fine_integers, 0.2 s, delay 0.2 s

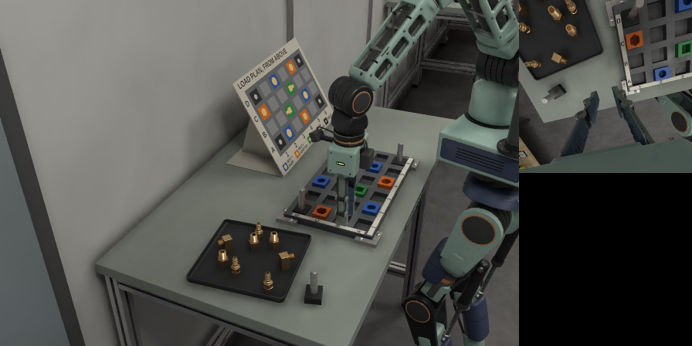R 143 497 125, 0 -2 -100, 28 -96 2, 32. Base. Camera -430 1372 871, 59 -62 -53, -74 -67 -4
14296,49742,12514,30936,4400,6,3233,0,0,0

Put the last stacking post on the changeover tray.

12367,59966,12837,30981,4744,38,2851,-5,21,0
